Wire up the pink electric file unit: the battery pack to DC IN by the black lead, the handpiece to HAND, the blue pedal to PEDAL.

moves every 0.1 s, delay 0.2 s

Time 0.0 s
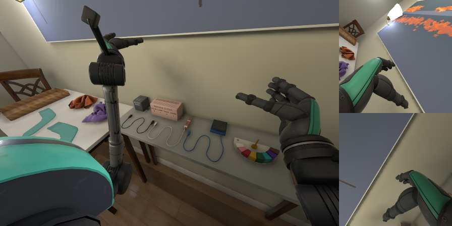C537 R550536315458485589591496542096t515488623i521606624m504606625r487607622l472604602e570604206 L460507373543488589590513458096t515512623i521394624m504394625r487393622l472396602e446598297 E534530

hold
B498501495
B493502481
B486504463
B481506449
B477508440
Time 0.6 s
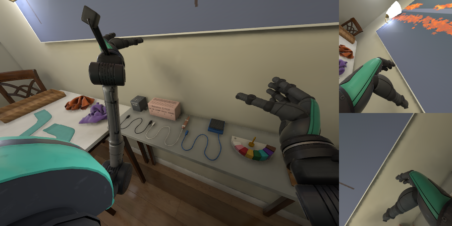C537 R550536315458485589591496542096t515488623i521606624m504606625r487607622l472604602e570604205 L460508373543488589590513458096t515512623i521394624m504394625r487393622l472396602e445598296 E534530

B476509436
B478508439
B482506449
B487504465
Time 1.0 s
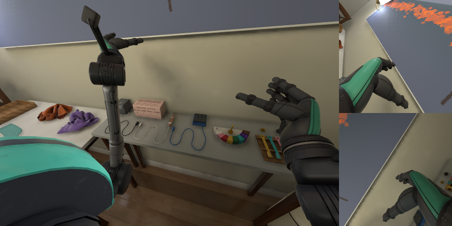C537 R550536315458485589591496542096t515488623i521606624m504606625r487607622l472604602e572604209 L460507373543488589590513458096t515512623i521394624m504394625r487393622l472396602e445598297 E534530

B493502483
hold
hold
hold
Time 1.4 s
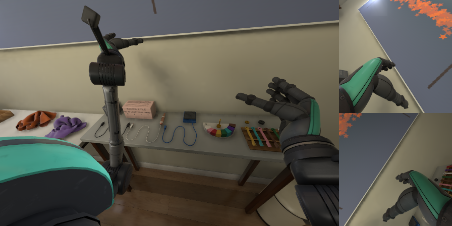C537 R550536315458485589591496542096t515488623i521606624m504606625r487607622l472604602e571604206 L460507373543488589590513458096t515512623i521394624m504394625r487393622l472396602e446598297 E534530

hold
hold
E507499
E528497
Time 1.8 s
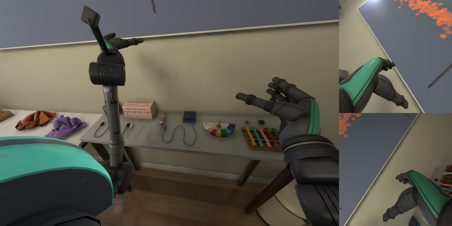C537 R550536315458485589591496542096t515488623i521606624m504606625r487607622l472604602e570604206 L460507373543488589590513458096t515512623i521394624m504394625r487393622l472396602e446598297 E534530

E556494
E576492
E576493
E554495
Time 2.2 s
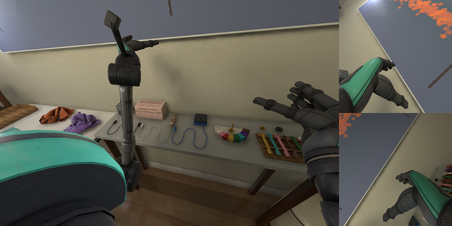C535 R565536304474485595597496525096t515488623i521606624m504606625r487607622l472604602e565605194 L486508377558488580581513443096t515512623i521394624m504394625r487393622l472396602e459598305 E545529

hold
hold
hold
hold
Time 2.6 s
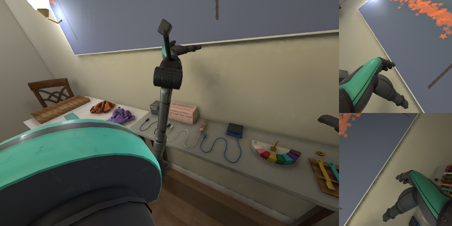C533 R578537291492485599600496507096t515488623i521606624m504606625r487607622l472604602e558606182 L514509377572488568569513429096t515512623i521394624m504394625r487393622l472396602e473599311 E555528

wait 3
Lr500501500
Li501500500m501500500r500518501l500505503
Li502500500r501547490l503533506
Lm502500500r502563461l507560489
Li502500500r502545450l507558460
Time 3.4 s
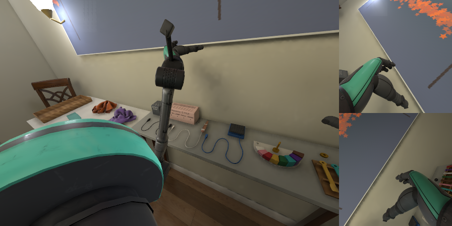C533 R578537291493485599600496507096t515488623i521606624m504606625r487607622l472604602e558606182 L514509377572488568569513429096t515512623i522395624m504394625r487404623l472399604e474599311 E556528

Lr501518457l502530454
Ll501505469
Lr501500493l501499491
Lt500498501i500505501m500502500r501500498l501500496
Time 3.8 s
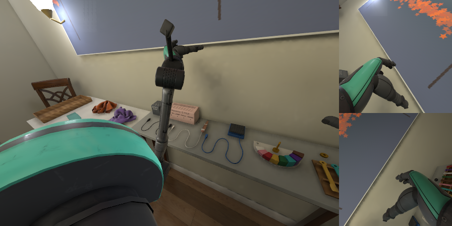C533 R578537291493485599600496507096t515488623i521606624m504606625r487607622l472604602e558606182 L514509377572488568569513429096t515512623i524395624m506394625r489459569l478461563e474599311 E556528

L499501501t500493501i500511501m500508500
L499502502t500489501i500514501m500512500r500500499
L499502502t500488501i500512500m500512500
Lt500488500i500511500m500512500
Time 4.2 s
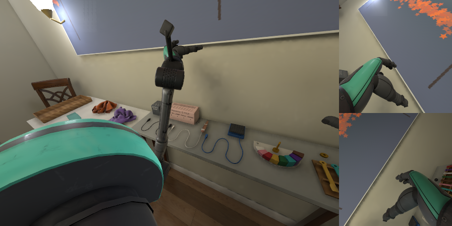C533 R578537291493485599600496507096t515488623i521606624m504606625r487607622l472604602e558606182 L514509377572488568569513429087t515505624i524406626m506401625r490460567l479461560e473600311 E556528

Lt500488500i500511500m500512500
Lt500488500i500511500m500512500
Lt500488500i500511500m500512500
Lt500489500i500512500m500512500
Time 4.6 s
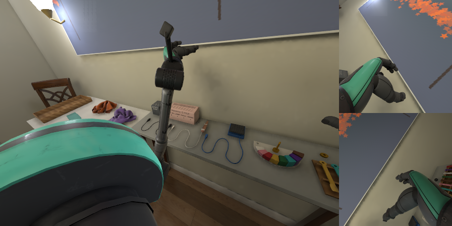C533 R578537291493485599600496507096t515488623i521606624m504606625r487607622l472604602e557606182 L514510378572488568569513429058t515491624i524420626m506416625r490460566l479461560e473600311 E556528

L497505505498499501500t500490500i500506500m500512500
L491519517494497505500t500490500i500506500m500505500
L481539533489494509500t500497500m500505500
L467559547484491513500t500496500
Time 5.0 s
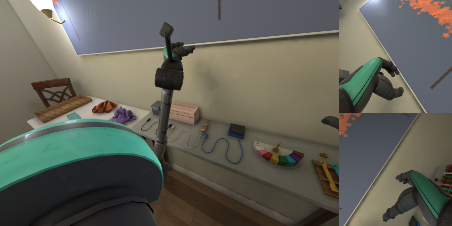C533 R578537291493485599600496507096t515488623i521606624m504606625r487607622l472604602e557606182 L512513381571493570570512430033t515478625i524430626m506430625r490460566l479461560e472600310 E556528

L452578553479490516500t500497499i500503499m500503499e479510483
L435592551475489518500t501486497i499507498m500507498r500500498l500499498e477510480
L420600541472489518500t500498500i500501500m500501500r499500500l500499500
L410599528472489516500t500502501i500498501m500499501l500500501
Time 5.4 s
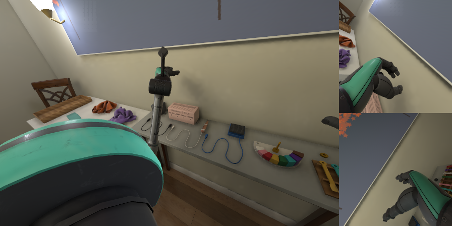C533 R578537291493485599600496507096t515488623i521606624m504606625r487607622l472604602e558606182 L492546402559528575577509436022t515472624i524435625m506434624r490460566l479461559e463604303 E556528

L408592513474490514500r500500501
L413578500477491511500i500498500
L426560493482493508500
L447540491487495505500
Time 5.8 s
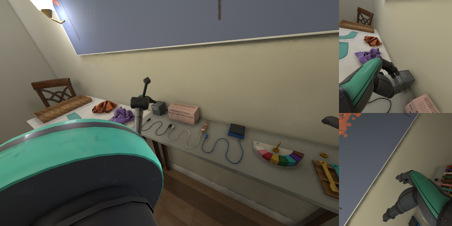C533 R578537291492485599600496507096t515488623i521606624m504606625r487607622l472604602e558606182 L454586408541565564583502445025t515473625i524433626m506433625r490460566l478461560e450606294 E556528

L471521493493497503500
L490507497
L499501499499499501500
hold
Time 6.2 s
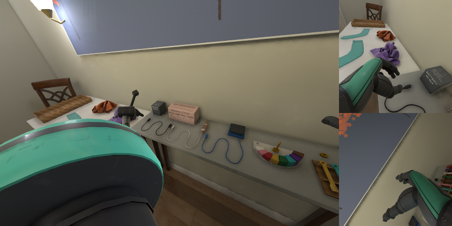C533 R578537291493485599600496507096t515488623i521606624m504606625r487607622l472604602e558606182 L439598405535574558586500448025t515474625i524433625m506433625r490460566l478461560e446606290 E556528

hold
hold
hold
L501499501
hold
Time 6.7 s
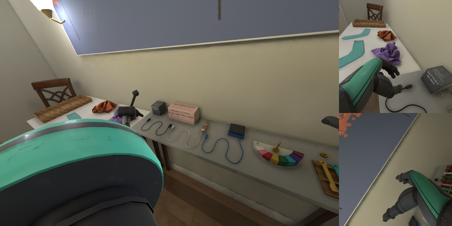C533 R578537291493485599600496507096t515488623i521606624m504606625r487607622l472604602e558606182 L439598405534575557586500449025t515474625i524433625m506433625r490460566l478461560e446606291 E556528

hold
hold
L502501502497500502500t500498500
L504504505493499504500t500492498i500503499m500503499r500500499l500500499
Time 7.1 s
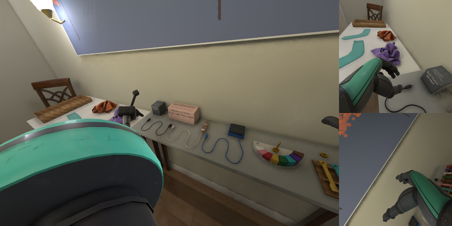C533 R578537291493485599600496507096t515488623i521606624m504606625r487607622l472604602e558606182 L439598405534575557586500449025t515474625i524433625m506433625r490460566l478461560e446606291 E556528

L506507509488499506500t500498500i500502500m500502500r500501500
L507509512485499508500t500494499i500502500m500503499r500500499
L507510513484499509500t501488497i499505499m500506498r500500497l501499498
L508510512484498510500t500502500i500501500m501500500r500500501l501500500
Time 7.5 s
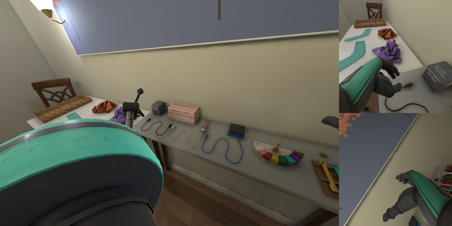C533 R578537291493485599600496507096t515488623i521606624m504606625r487607622l472604602e558606182 L441601408527585545586499450019t515469624i524435625m506435625r490460566l478461559e445603299 E556528

L508510512484498510500m500498501r500500501
L508510513484499509500t499509502
L508510513483499509500l500500501
L508510512484499509500
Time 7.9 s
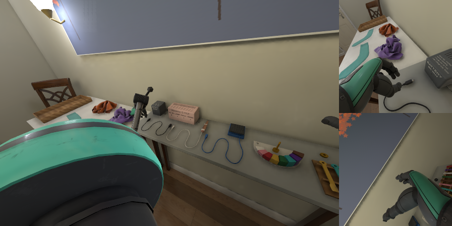C533 R578537291493485599600496507096t515488623i521606624m504606625r487607622l472604602e557606182 L444606413513596524588500452019t515470624i524436625m506436625r490460566l479461559e446596312 E556528

L506508510487499507500i500499500
L504506507491499505500
L502503503495500503500
hold
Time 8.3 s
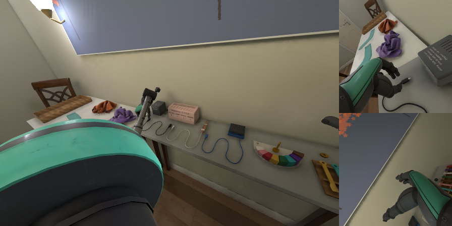C533 R578537291493485599600496507096t515488623i521606624m504606625r487607622l472604602e557606182 L446610416503600504589500454021t515471624i524435625m506435625r490460566l479461560e449588323 E556528

hold
hold
L501504500
L501508501
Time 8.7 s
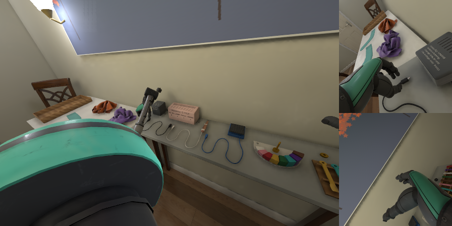C533 R578537291493485599600496507096t515488623i521606624m504606625r487607622l472604602e558606182 L446610416502600503588500453021t515471624i524435625m506435625r490460566l479461560e449588323 E556528

L500512500
L500513500
L500512500
L500508500
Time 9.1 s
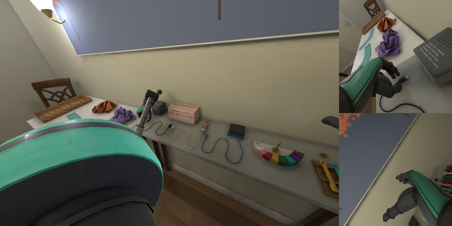C533 R578537291493485599600496507096t515488623i521606624m504606625r487607622l472604602e558606182 L447615416502600503588500453021t515471624i524435625m506435625r490460566l479461560e449589322 E556528

L500504500
L500501500500499500500
Lt500497500i500502500m500502500
Lt500495500i500504500m500505500
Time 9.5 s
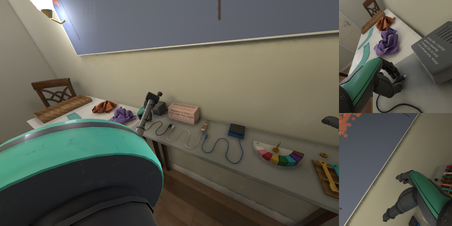C533 R578537291493485599600496507096t515488623i521606624m504606625r487607622l472604602e558606182 L447617417502600503589500453021t515471624i524435625m506435625r490460566l479461560e450589322 E556528

hold
Lt500494500i500504500m500505500
Lt500494500i500504500m500505500
Li500504500m500505500
